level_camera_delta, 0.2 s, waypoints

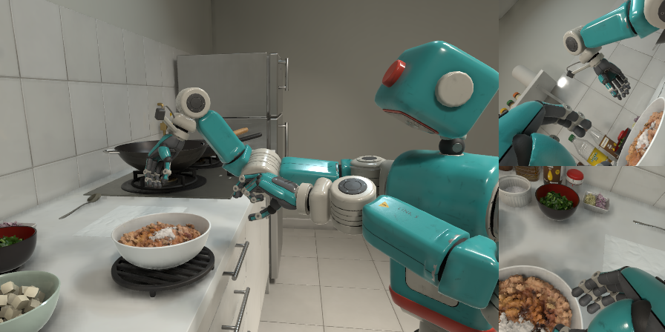R -174 153 645, 5 83 -55, -82 35 45, 26, tips 10 13 82, 14 49 83, 2 49 82, -9 49 80, -18 50 72. L -7 165 522, -75 59 29, 49 80 -35, 30, tips 10 -11 82, 15 -51 83, 4 -51 83, -6 -26 44, -14 -26 39. Camera 307, 0 20 98, 100 2 0

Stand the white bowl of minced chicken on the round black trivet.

R522487506500500500501t500500500i500501499m500500500l500500500 L520486497500500500501t500500500i500500500m500499500l500500500
